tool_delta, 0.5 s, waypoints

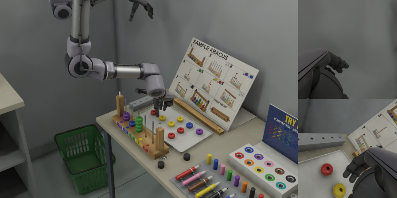R 46 1011 1421, 0 100 0, 38 0 92, 42, tips 15 18 124, 23 76 125, 5 75 125, -11 40 66, -27 38 59. L -46 783 1966, 0 100 0, -93 0 -36, 96, tips 15 12 123, 26 -105 124, 5 -106 125, -16 -106 122, -40 -102 103. Base. Camera 1073, 0 55 83, 100 0 0

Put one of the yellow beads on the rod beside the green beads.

R494514517500500502501t500500500i500499500m500500500r500500500l500500500 L500500500500500500500
